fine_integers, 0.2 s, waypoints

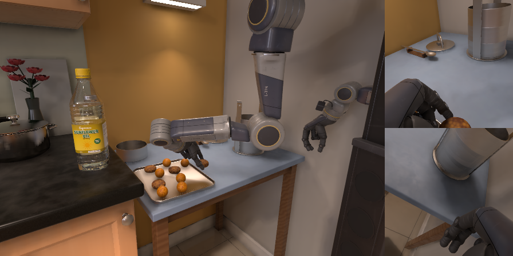R 259 -104 107, -16 -5 -99, 95 26 -17, 25, tips 15 26 124, 23 67 125, 6 67 125, -10 40 66, -21 39 59. L 290 341 70, 0 -54 -84, -97 20 -13, 28, tips 16 -13 124, 15 -69 125, 7 -44 68, -10 -40 61, -21 -39 55. Base. Camera -450 499 403, 95 -16 -26, -17 -99 0
25867,-10425,10746,-18421,-24145,2102,2539,1513,2644,12415,2348,6654,12521,577,6711,12520,-1030,4041,6594,-2128,3871,5934,29008,34081,7003,16825,-21416,6327,2837,1566,-1305,12435,1540,-6903,12520,663,-4380,6844,-968,-4033,6067,-2134,-3925,5527,0,0,0

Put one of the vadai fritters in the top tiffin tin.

25795,-10485,10751,-18421,-24147,2083,2526,1511,2621,12390,2348,6723,12585,573,6758,12530,-1038,4050,6541,-2092,3874,5933,29576,29910,10600,16274,-21903,7125,1313,1666,-1905,12435,1601,-6350,12421,663,-4380,6644,-968,-4133,5867,-2101,-4001,5474,-3,1,0
